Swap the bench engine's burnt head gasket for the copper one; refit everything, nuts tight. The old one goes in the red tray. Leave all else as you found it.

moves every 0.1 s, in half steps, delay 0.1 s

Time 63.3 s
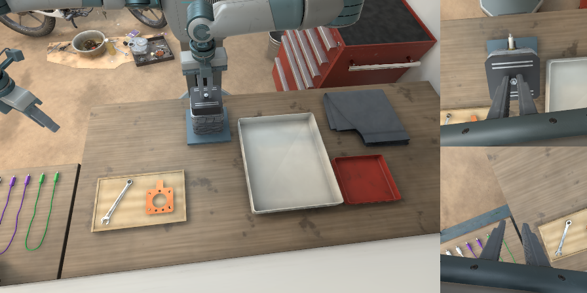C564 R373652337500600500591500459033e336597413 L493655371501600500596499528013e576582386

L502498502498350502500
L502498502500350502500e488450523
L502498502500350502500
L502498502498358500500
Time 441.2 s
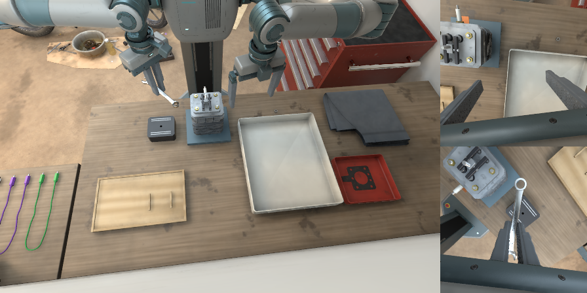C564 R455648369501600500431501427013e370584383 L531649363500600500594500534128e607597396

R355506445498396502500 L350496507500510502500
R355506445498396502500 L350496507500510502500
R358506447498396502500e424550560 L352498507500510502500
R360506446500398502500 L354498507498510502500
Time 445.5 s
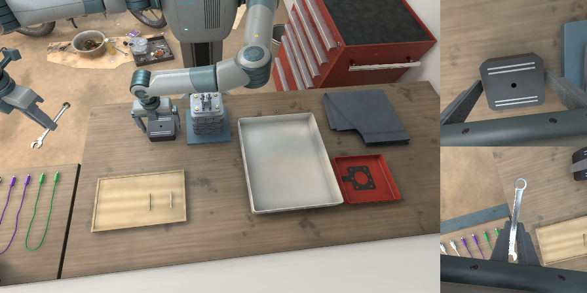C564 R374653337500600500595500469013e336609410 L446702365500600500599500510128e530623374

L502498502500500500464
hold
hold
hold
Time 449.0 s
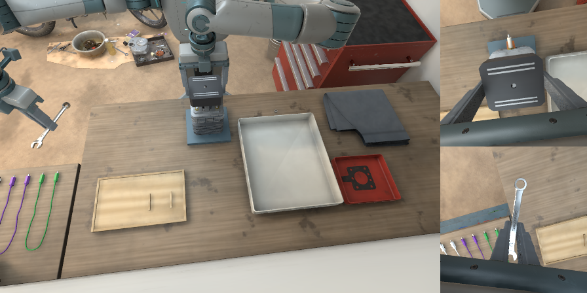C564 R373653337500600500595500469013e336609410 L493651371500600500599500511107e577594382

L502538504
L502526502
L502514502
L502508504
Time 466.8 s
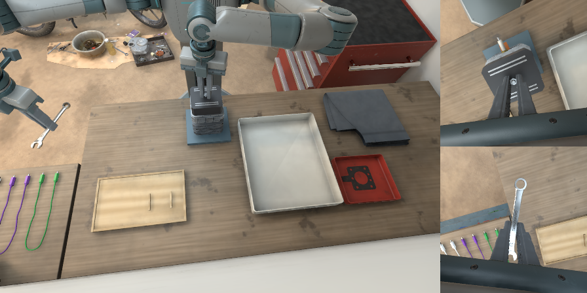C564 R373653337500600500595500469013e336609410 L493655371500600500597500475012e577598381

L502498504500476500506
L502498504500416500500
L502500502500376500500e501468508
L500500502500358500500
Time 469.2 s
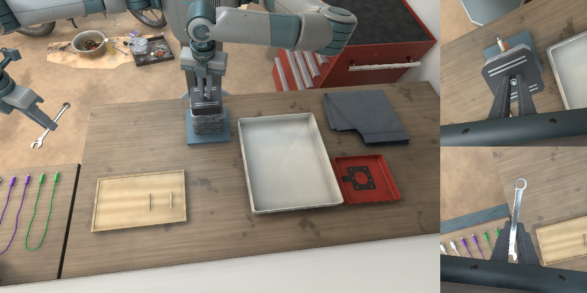C564 R373653337500600500595500469013e336609410 L493655371500600500597500475012e577598381

hold
hold
hold
hold
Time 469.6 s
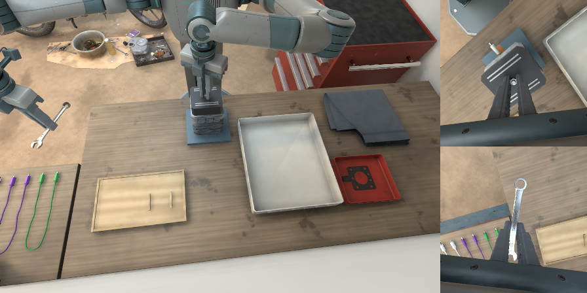C564 R374652337500600500595500469013e336609410 L493655371500600500591500459012e577600380

L502498504500454500510
L502498504500408500506
L502498504500370500500e499466508
L500498502498356500500
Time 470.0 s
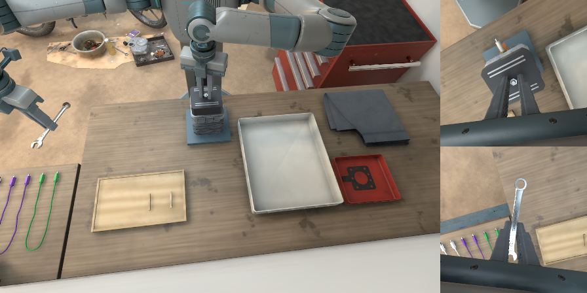C564 R374653337500600500595500469013e336609410 L493655371500600500599500487018e577599381

L500496502498352500500
L500498502500350500500
L502498502500350500500e499460512
L502498502500350502500
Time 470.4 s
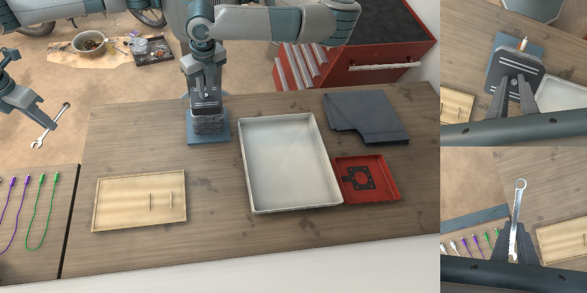C564 R373653337500600500595500469013e336609410 L493655371500600500577500564018e577592382

L502498502500350502500
L502498504500358502500
L502498502500396500500
L502498502500450500482
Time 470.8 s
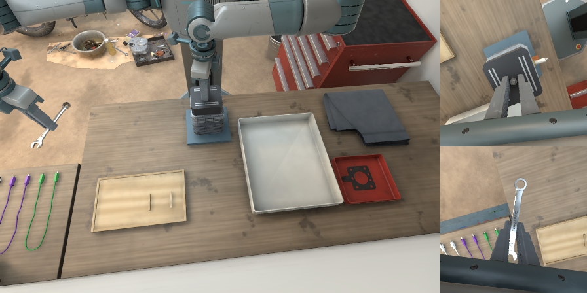C564 R374653337500600500595500469013e336609410 L493655371500600500506500600018e577586385

L502498504500524500500e498504498
L502498504500584500500
L502498504500626500500
L502498504500642500500
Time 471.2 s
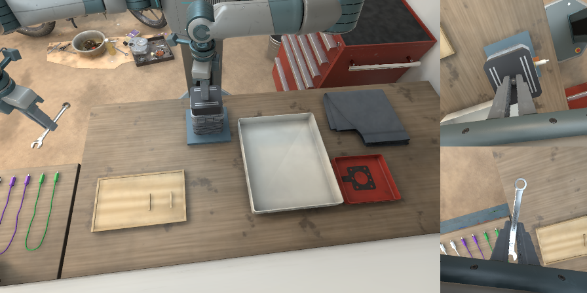C564 R373653337500600500595500469013e336609410 L493655371500600500519500598012e577585385

L502498504500648500500e499544484
L502498504500648500500
L502498502500650500500
L502498502500650500500
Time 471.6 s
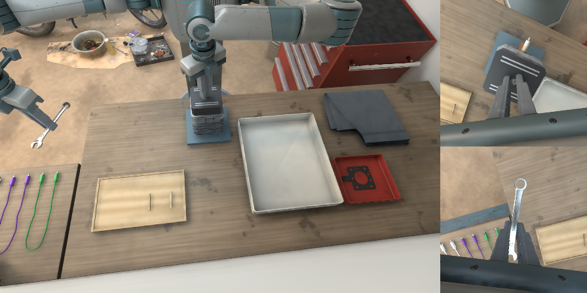C564 R374652337500600500595500469013e336609410 L493655371500600500585500553012e577592383

L502498502500650500500e495538488
L502498502500642500500
L502498502500604500500
L502498502500550500510
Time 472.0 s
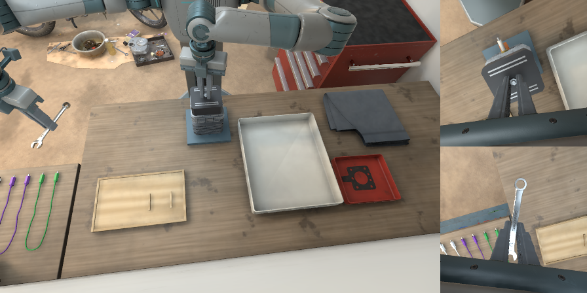C564 R374653337500600500595500469013e336609410 L493655371500600500597500475012e577598381

L502498502500476500506
L500498504500416500500
L500498504500376500500e501468508
L502498504500358500500
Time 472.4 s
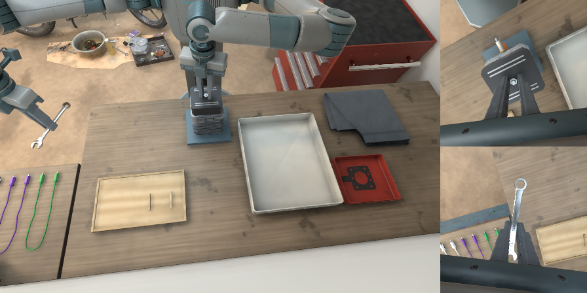C564 R374653337500600500595500469013e336609410 L493655371500600500598500478018e576599380

L502498502500352500500
L502498502498350502500
L502498502500350502500e501464512
L502498502498350502500
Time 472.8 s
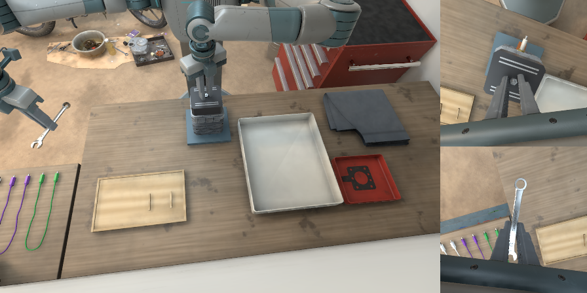C564 R373653337500600500595500469013e336609410 L493655371500600500577500564018e577593382

L502498504500350500500
L502498504500358500500e495462512
L502498504500396500500
L502498502500450500482
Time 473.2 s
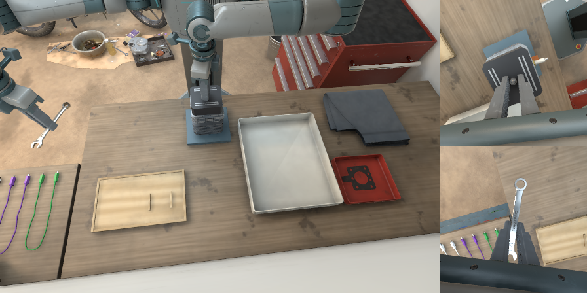C564 R374653337500600500595500469013e336609410 L493655371500600500515500599018e577586384

L502498502500524500500
L502498504500584500500
L502498504500624500500e501538486
L502498504500642500500
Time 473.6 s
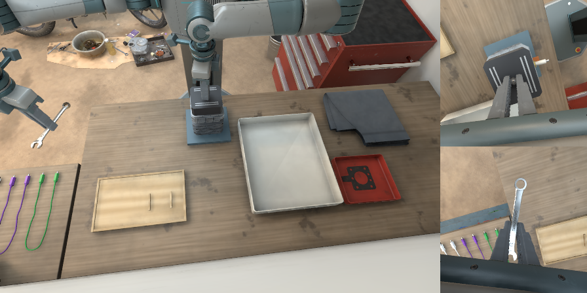C564 R373653337500600500595500469013e336609410 L493655371500600500519500598012e577586385

L502498504500648500500
L502498504500650500500e499542486
L502498504500650500500
L502498504500650500500
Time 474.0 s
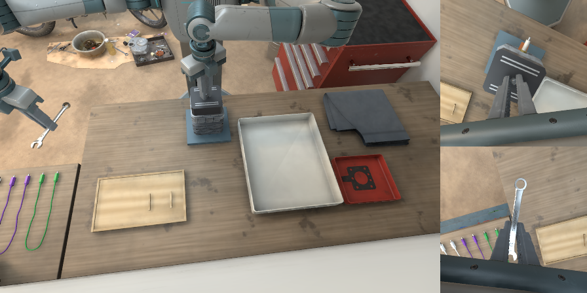C564 R374653337500600500595500469013e336609410 L493655371500600500585500553012e577592382

L502498504500650500500
L502498504500642498500e489534489
L502498504500604498500
hold
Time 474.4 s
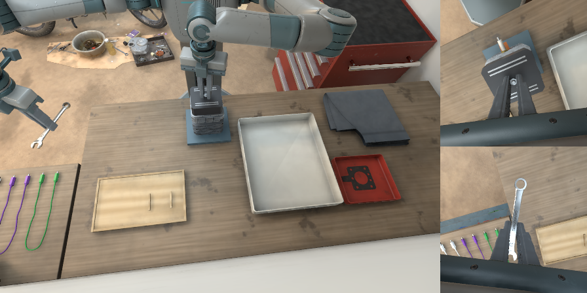C564 R374653337500600500595500469013e336609410 L493655371500600500597500475012e577599381

hold
L502498504500506500500
hold
hold
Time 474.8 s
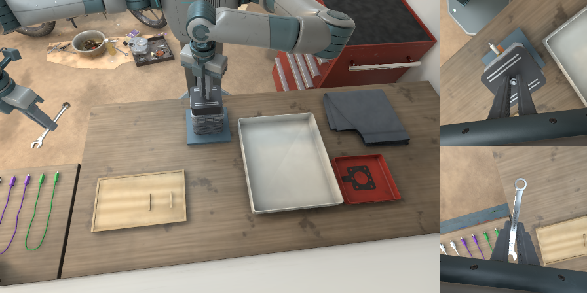C564 R373653337500600500595500469013e336609410 L493655371500600500591500459012e576600380

L502498504500454500510
L502498504500408500506
L502498504500370500500e501468508
L500498502500356500500
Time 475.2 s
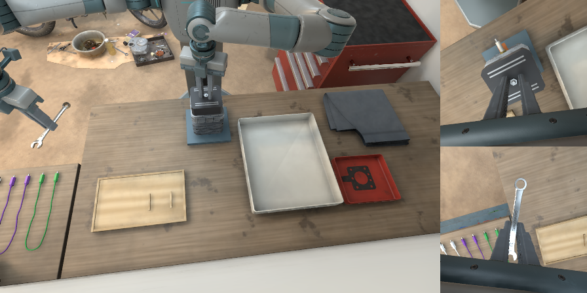C564 R374653337500600500595500469013e336609410 L493655371500600500598500478020e577599380

L500496502500352502500
L500498502500350502500
L502498502500350502500e501462512
L502498502500350500500
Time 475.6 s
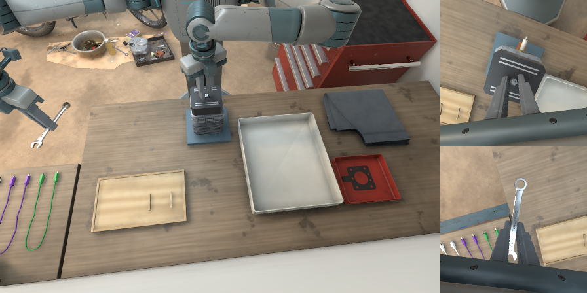C564 R373653337500600500595500469013e336609410 L493655371500600500577500564018e577593382

L502498502500350500500
L502498502500358500500
L502498502498396500500
L502498502498450500482e498484506
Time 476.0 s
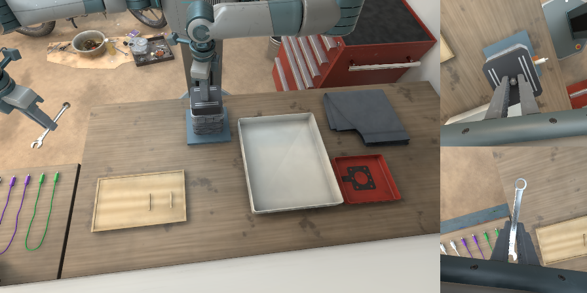C564 R374653337500600500595500469013e336609410 L493655371500600500506500600018e577587384

L502498504500524500500
L502498504500586500500
L502498502500626500500
L502498504500642500500e501542486
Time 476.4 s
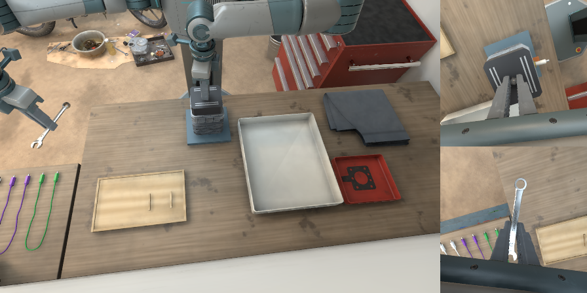C564 R373653337500600500595500469013e336609410 L493655371500600500519500598013e577586385

L502498504500646500500
L502498504500648500500
L502498502500650500500
L502498502500650500500e493540486
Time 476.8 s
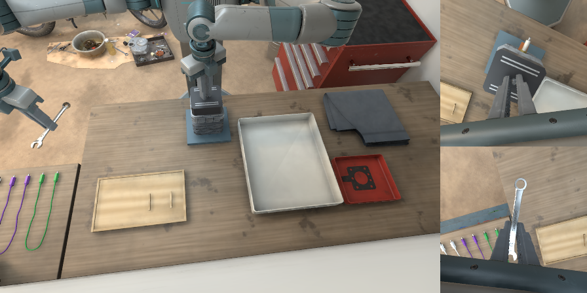C564 R373653337500600500595500469013e336609410 L493655371500600499578500562012e577592382

L502498502500650500500
L502498502500642500500
L502498502500604500500
L502498502500550500510
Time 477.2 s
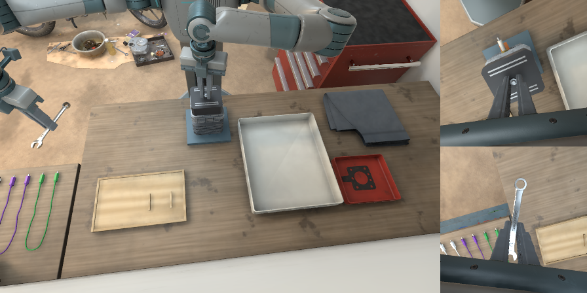C564 R374652337500600500595500469013e336609410 L493655371500600500597500475012e577599381

L502498502500476500506e498490502
L500498504500416500500
L500498504500376500500
L500498504500358500500
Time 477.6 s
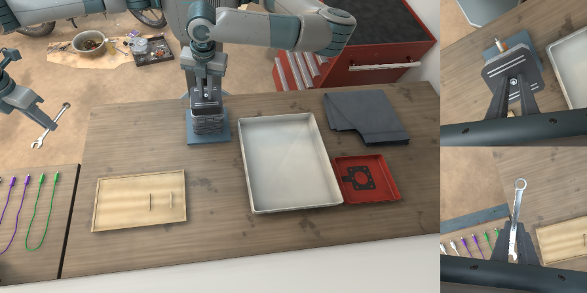C564 R374653337500600500595500469013e336609410 L493655371500600500599500487018e577599381

L502498502500352500500e501464510
L502498502500350500500
L502498502500350500500
L502498504500350502500
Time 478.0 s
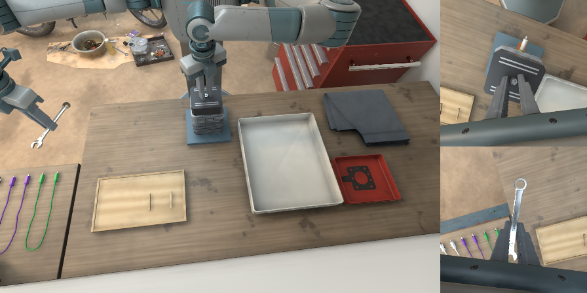C564 R374653337500600500595500469013e336609410 L493655371500600500577500564018e577593382

L502498502498350502500e499460514
L502498502498358500500
L502498502500396500500
L502498504500450500482
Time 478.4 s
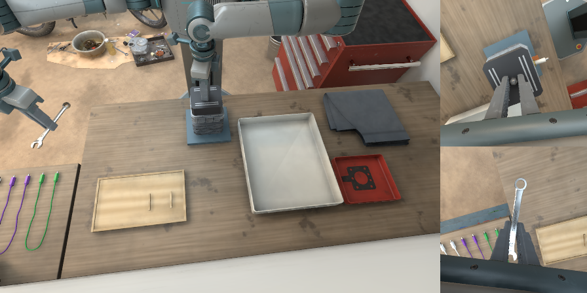C564 R374653337500600500595500469013e336609410 L493655371500600500506500600018e577586384

L502498504500524502500
L502498504500584500500
L502498504500624500500e501538486
L502498504500642500500
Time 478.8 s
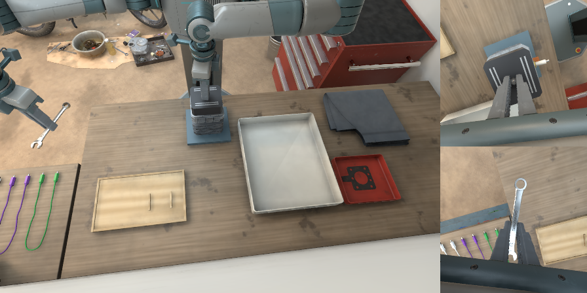C564 R373653337500600500595500469013e336609410 L493655371500600500519500598012e577586384

L502498504500648500500
L502498502500650500500e497542486
L502498502500650500500
L502498502500650500500
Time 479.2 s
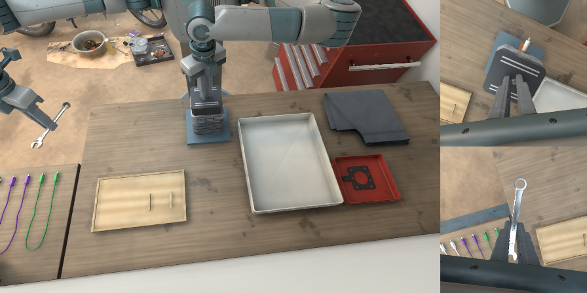C564 R374653337500600500595500469013e336609410 L493655371500600500585500553012e577593382

L502498502500650500500
L502498502500642500500e495532490
L502498502500604500500
hold
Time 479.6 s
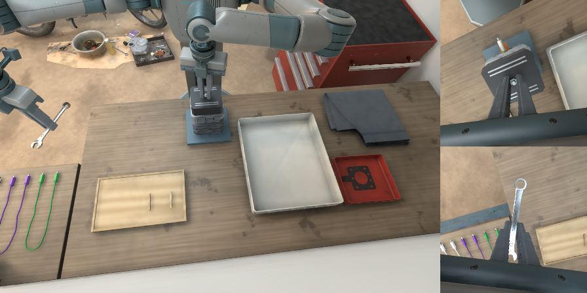C564 R374652337500600500595500469013e336609410 L493655371500600500597500475012e577599381

hold
hold
hold
hold
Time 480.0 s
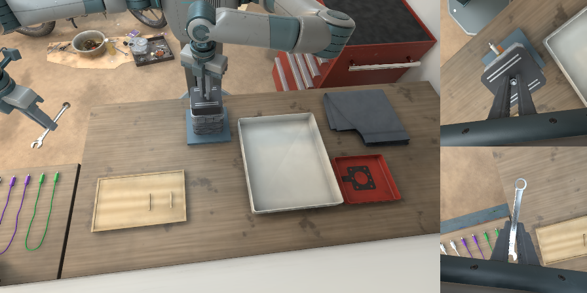C564 R374653337500600500595500469013e336609410 L493655371500600500591500459012e576600380

L500498502500454500510
L500498502500408500506
L502498502500370500500
L502498504500356500500e503466510
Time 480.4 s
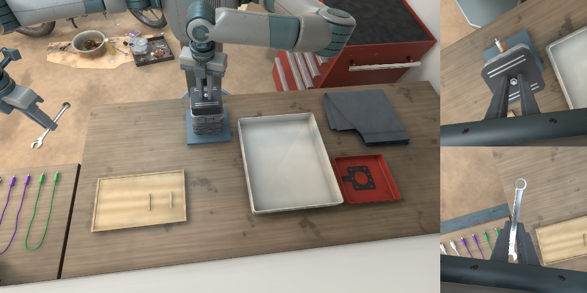C564 R374653337500600500595500469013e336609410 L493655371500600500598500478018e576599380

L502498504498352500500
L502498504498350500500
L502498504500350500500
L502498502500350502500e501462512
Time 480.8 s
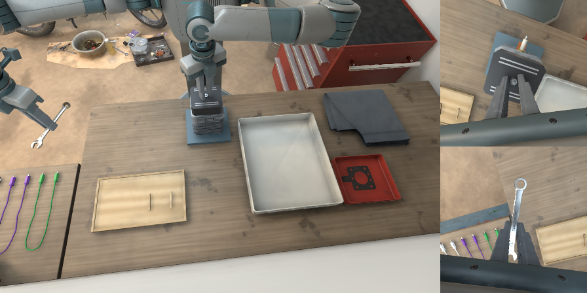C564 R374653337500600500595500469013e336609410 L493655371501600500577500564018e577593382

L502498502500350502500
L502498502498358502500
L502498504500396500500
L502498502500450500482
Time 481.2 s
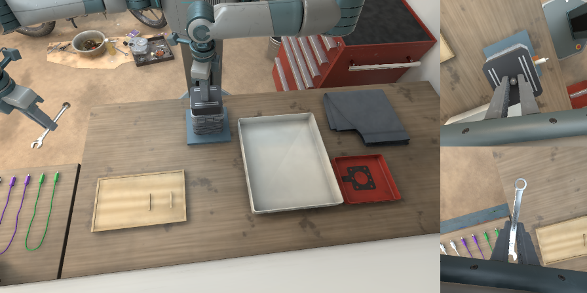C564 R374653337500600500595500469013e336609410 L493655371500600500506500600018e577587384

L502498502500524500500
L502498504500586500500e499526490
L502498504500626500500
L502498504500642500500
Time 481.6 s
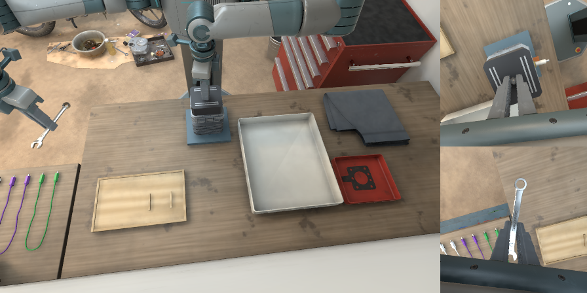C564 R373653337500600500595500469013e336609410 L493655371500600500519500598012e577587384

L502498504500648500500e499542486
L502498504500648500500
L502498504500650500500
L502498504500650500500
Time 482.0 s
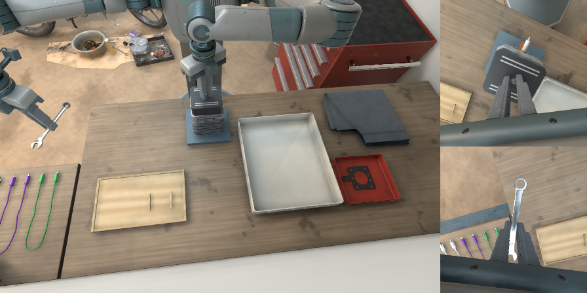C564 R374653337500600500595500469013e336609410 L493655371500600500585500553012e577593382

L502498504500650500500e493538488
L502498504500642500500
L502498504500602500500
L502498504500552500510
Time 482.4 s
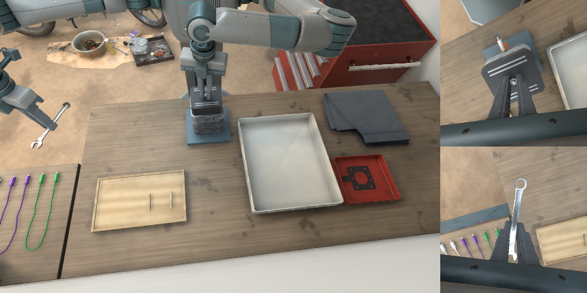C564 R373653337500600500595500469013e336609410 L493655371500600500597500475012e577599381

L502498504500484500506
L502498504500432500500
L500498502500396500500e498474506
L500500502500382500500
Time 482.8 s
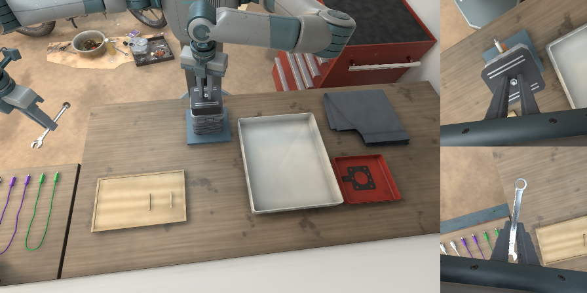C564 R374652337500600500595500469013e336609410 L493655371500600500597500475018e577600380

L500498502500376500500
L502498502500382500500
L502498502500414500500
L504498502500458500482
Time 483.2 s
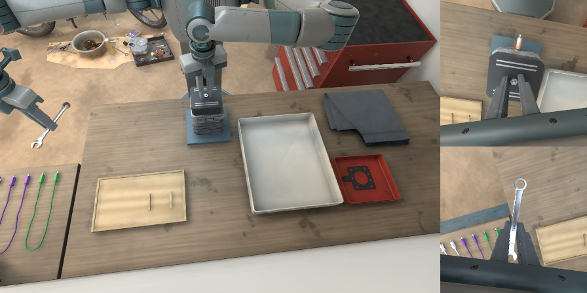C564 R373653337500600500595500469013e336609410 L493655371500600500588500547018e577595382

L502498502500524500500
L502498502500580500500e498518494
L502498504500618500500
L502498504500634500500
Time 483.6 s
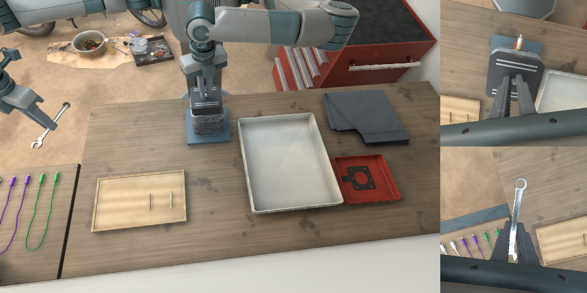C564 R374653337500600500595500469013e336609410 L493656371500600500594500535012e577595382

L502498504500638500500
L502498504500640500500e495534490
L502498504500640500500
L500498504500634500500
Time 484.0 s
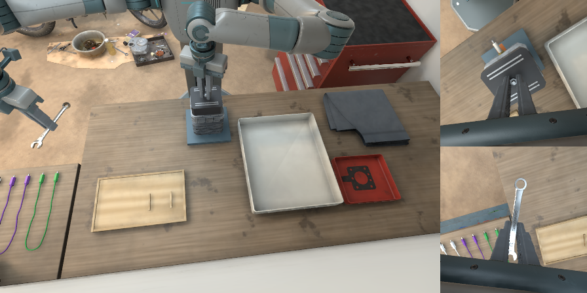C564 R374653337500600500595500469013e336609410 L493656371500600500592500460012e576600380

L500498504500598500500
hold
hold
hold
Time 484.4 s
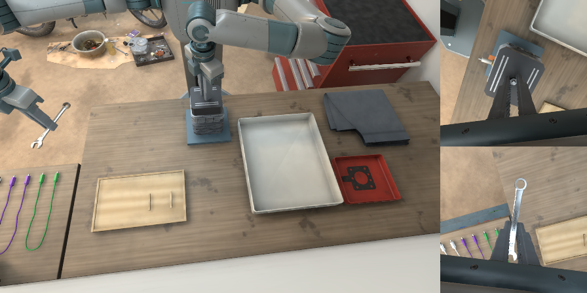C564 R374653337500600500595500469013e336609410 L493656371500600500560500420012e576604379

hold
hold
R525496506500498500500 L502498504500500500510
R553494508500496500500 L500496504500500500506
R599490513500490500500 L502490504
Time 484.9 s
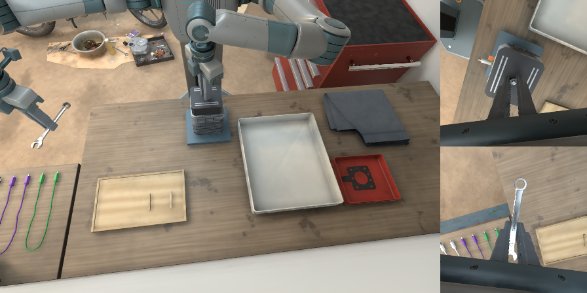C564 R374653337500600500595500469013e336609410 L493656371500600500559500419014e576604379

R636488516500486500500 L504480502
R664486520500484500500e551476436 L508474501500496502500
R676488523500482500500 L518470499500492502500e513474509
R678486525500482498500 L548470496500478500500e544454525
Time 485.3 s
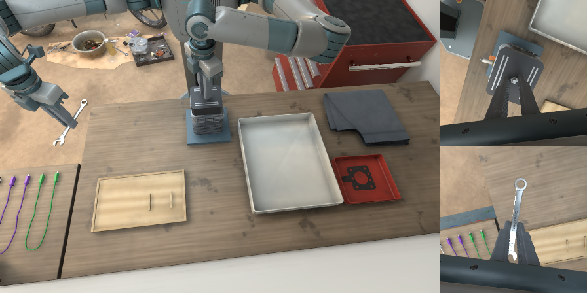C564 R393651339500600500597500475013e341607403 L493653371500600500559500419018e576603379

R680486524500482498500 L582470492500462500540e577448540
R680486524500482498500 L621478489500442500540e610464554
R682486522500482498500 L649486485500430500540e631488564
R682488522500482498500 L665496483500422500540e636504572
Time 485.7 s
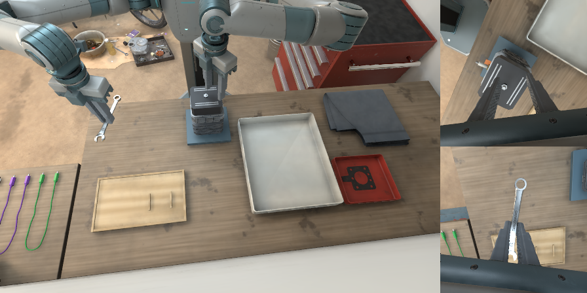C564 R421650342500600500599500485013e354601390 L503649370500600500572500431058e586596385

R682488522500482498500 L671500483500420500527e634512580
R680488522500482500500 L671502483500418500500e627516585
R678488525500482500500 L671500483500418500500e619518589
R680490524500482500500 L671500483500418498500e607516590
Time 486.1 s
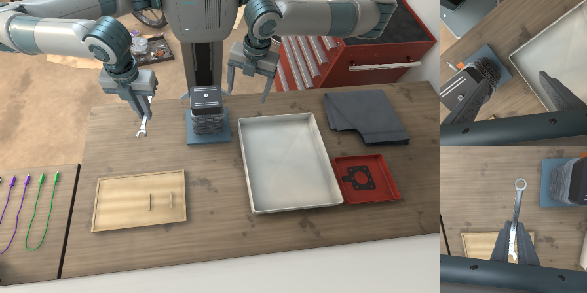C564 R450648345500600500600500495013e373597377 L530649366500600500595500468102e608597397

R678492523500482498500 L671502483500418498500e595518589
R670498521500484498500 L667502483500420498500e585518588
R654506520500486498500 L659502484500424500500e572516583
R615516515500490498500 L631500486500436500500e553514564
